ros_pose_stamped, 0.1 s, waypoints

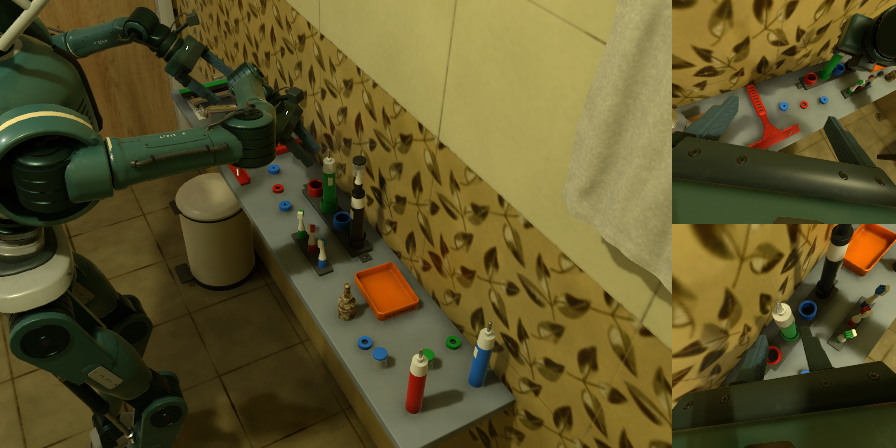R 562 -56 155, 47 -44 -77, -68 -74 0, 42. L 460 192 225, 62 -45 -64, -59 -80 -1, 110. Camera 48 -1097 1003, 36 65 -67, 88 -48 0
right_pose: {position: {x: 0.5616, y: -0.0562, z: 0.1551}, orientation: {x: 0.876, y: -0.340, z: 0.318, w: 0.126}}
right_gripper: {position: 0.0415}
left_pose: {position: {x: 0.4602, y: 0.1924, z: 0.2251}, orientation: {x: 0.860, y: -0.285, z: 0.404, w: 0.130}}
left_gripper: {position: 0.1100}

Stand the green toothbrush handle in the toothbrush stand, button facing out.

right_pose: {position: {x: 0.5625, y: -0.0654, z: 0.1655}, orientation: {x: 0.904, y: -0.239, z: 0.342, w: 0.091}}
left_pose: {position: {x: 0.4602, y: 0.1922, z: 0.2250}, orientation: {x: 0.860, y: -0.285, z: 0.404, w: 0.129}}
